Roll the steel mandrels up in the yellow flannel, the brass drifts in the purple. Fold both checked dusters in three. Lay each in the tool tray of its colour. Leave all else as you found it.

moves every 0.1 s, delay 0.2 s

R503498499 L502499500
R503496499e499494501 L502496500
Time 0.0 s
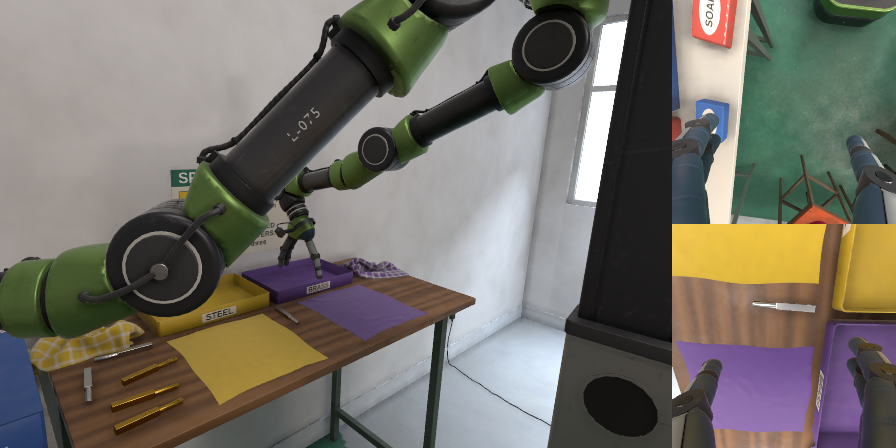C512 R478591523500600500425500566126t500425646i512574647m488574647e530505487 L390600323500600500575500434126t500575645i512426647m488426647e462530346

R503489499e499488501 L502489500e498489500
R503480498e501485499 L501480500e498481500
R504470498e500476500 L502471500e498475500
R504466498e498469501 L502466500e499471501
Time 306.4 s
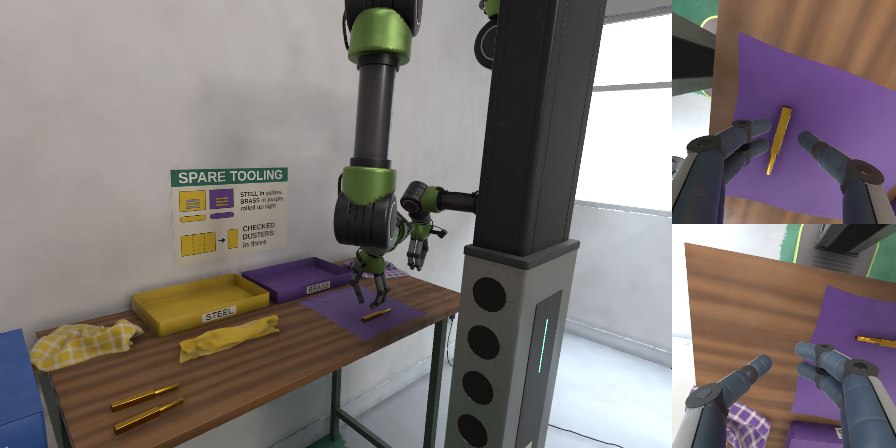C512 R570596557500600500445500416024t500479645i512520646m488520647e628529490 L525610514500600500418500557028t500523646i512478646m488478646e515534423

L475491477500475500500
L474493476499474500500
L473494476499474500500
L473495475499474501500
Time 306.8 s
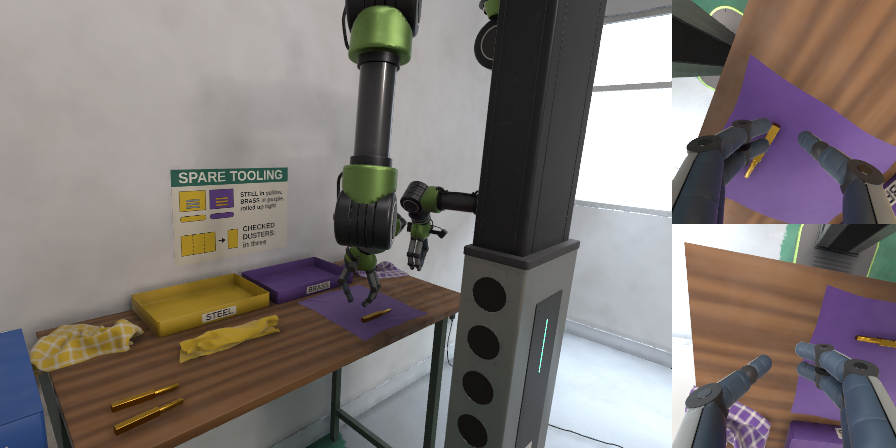C512 R570596557500600500445500416024t500479645i512520646m488520647e628529490 L517607507501600501406500534028t500523646i512478646m488478646e515533418

L473496475500475501500
L473497475500476501500
L473498475500477500500
L473498476500478500500
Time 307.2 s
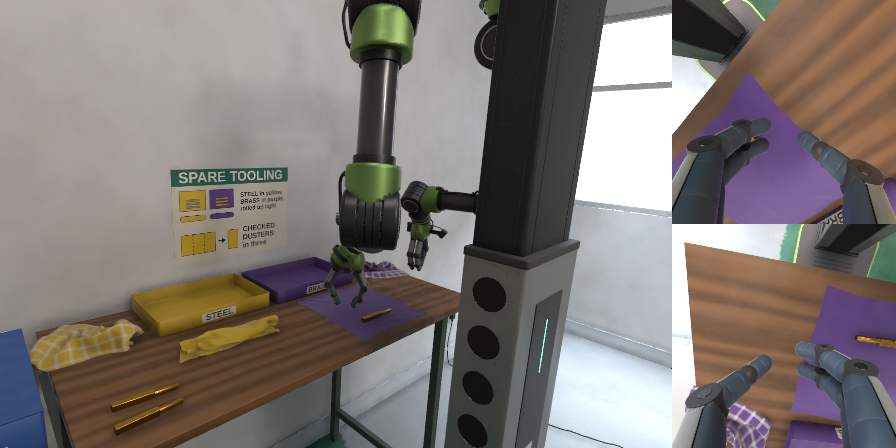C512 R570596557500600500445500416024t500479645i512520646m488520647e628529490 L509605500500600500400500506028t500523646i512478646m488478646e517532414

L473499476499479500500
L472500476499479501500
L472500475499479501500
L472500475500478501500
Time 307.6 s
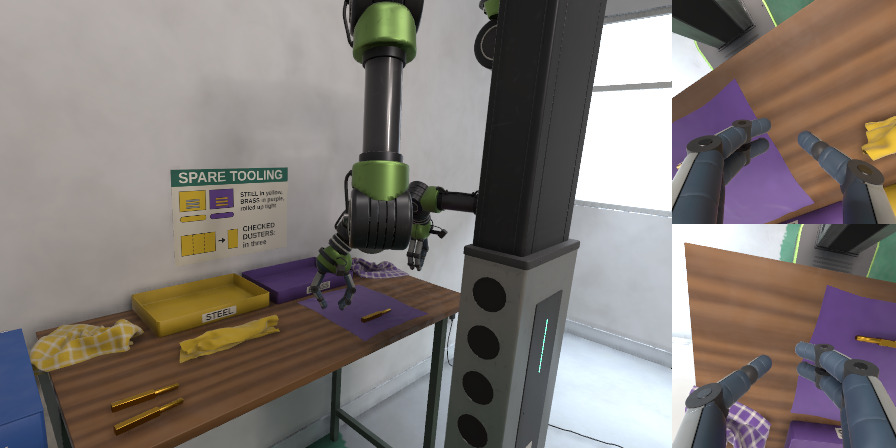C512 R570596557500600500445500416024t500479645i512520646m488520647e628529490 L499605491501600500402501479028t500523646i512478646m488478646e521532411

L471500475500478501500
L471500474500478500500
L470500474500478500500
L470500473500477500500
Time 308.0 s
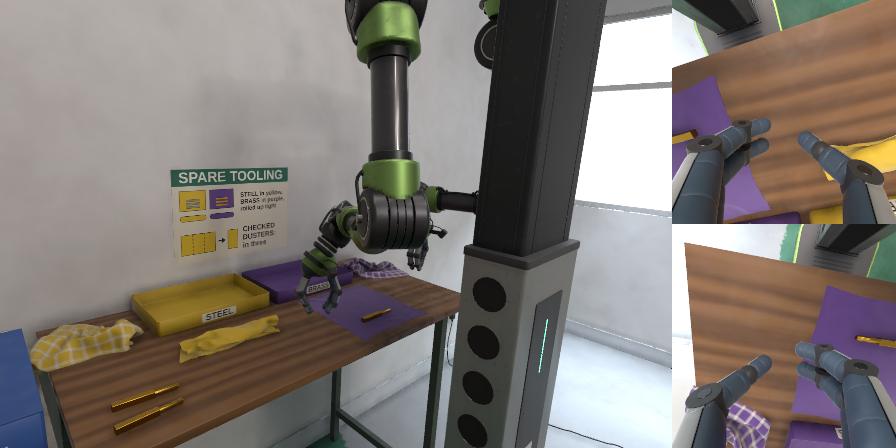C512 R570596557500600500445500416024t500479645i512520646m488520647e628529490 L489605484501600500410501456028t500523646i512478646m488478646e526531410

L470500473499477501500
L471499474499478501500
L479499481499484501500
hold
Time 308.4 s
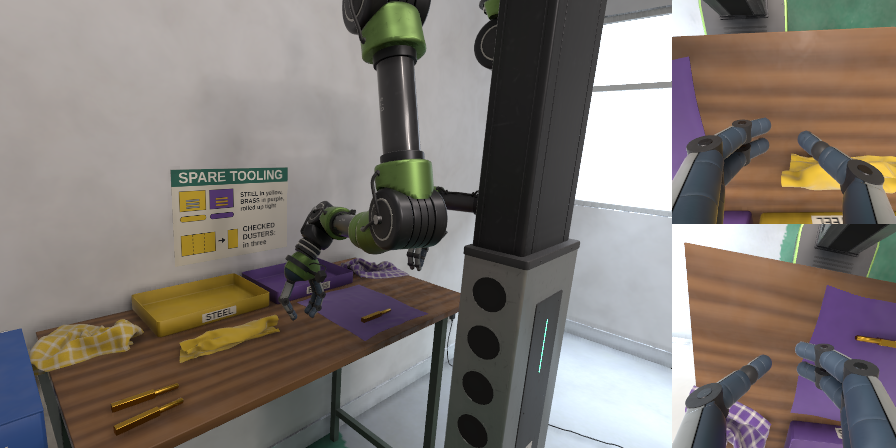C512 R570596557500600500445500416024t500479645i512520646m488520647e628529490 L480605476501600501422501438028t500523646i512478646m488478646e532531412

hold
L499500499
hold
hold
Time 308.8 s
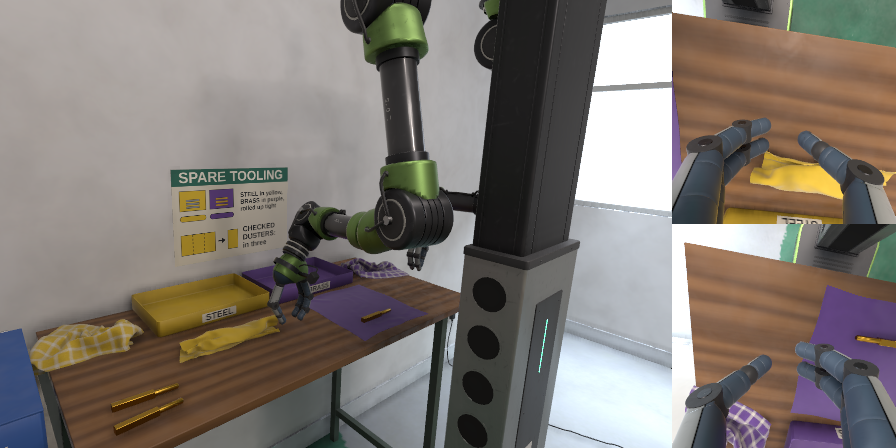C512 R570596557500600500445500416024t500479645i512520646m488520647e628529490 L476605473500600500429500430028t500523646i512478646m488478646e534531414

L490500491500493500500
L480500483500485500500
L472500476500480500500
L469499473500478500500
L468500472500478500500
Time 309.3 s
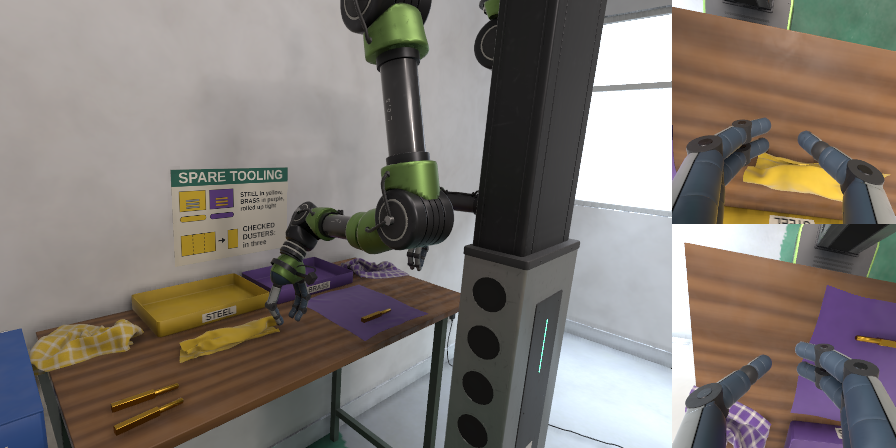C512 R570596557500600500445500416024t500479645i512520646m488520647e628529490 L473605470500600500435500424028t500523646i512478646m488478646e535532417

L468500471499478500500
L468500471499478501500
L468499471499479501500
L467500471499479501500
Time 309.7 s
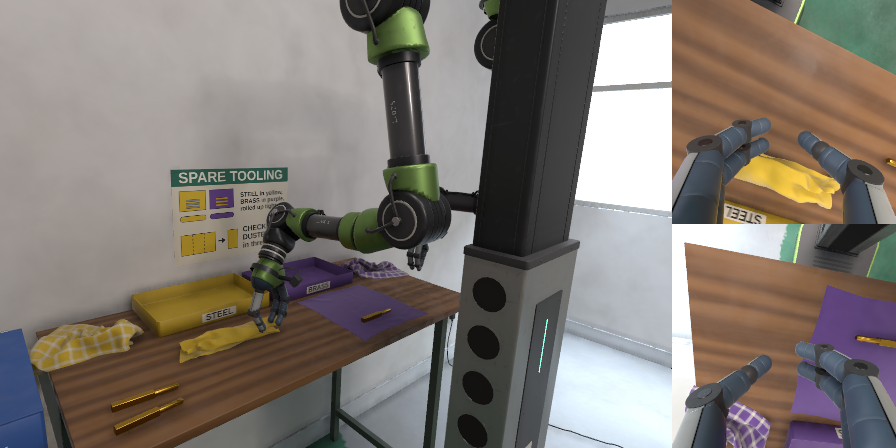C512 R570596557500600500445500416024t500479645i512520646m488520647e628529490 L462605462501600501456501410028t500523646i512478646m488478646e535533425

L467501471499479500500
L467502471499478500500
L467502471500477500500
L466502471500477500500
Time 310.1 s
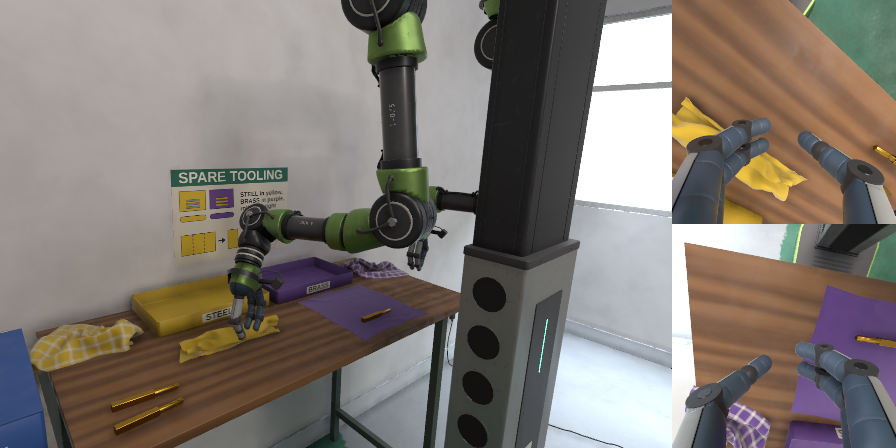C512 R570596557500600500445500416024t500479645i512520646m488520647e628529490 L451605453500600500478501403028t500523646i512478646m488478646e530535432

L466503470500477501500
L466504470499477500500
L466505470499476500500
L466506470499476500500
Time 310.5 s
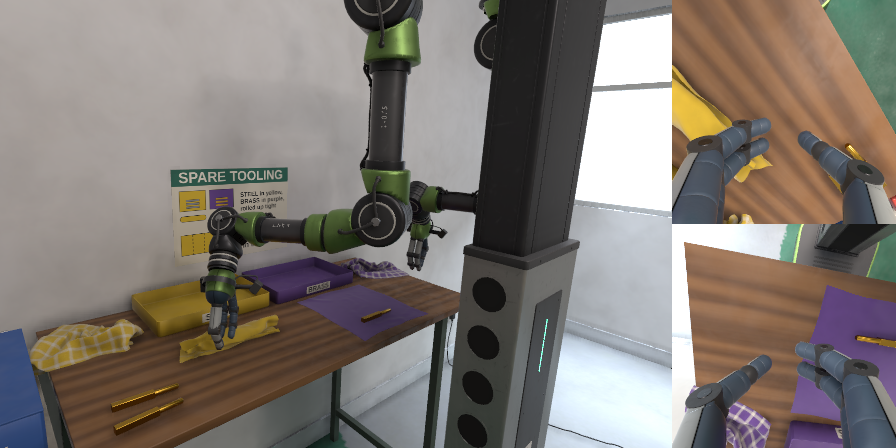C512 R570596557500600500445500416024t500479645i512520646m488520647e628529490 L439606443500600501506501400028t500523646i512478646m488478646e520535437

L465507469499476500500
L465507468499477500500
L465508468499478500500
L466509468500479500500
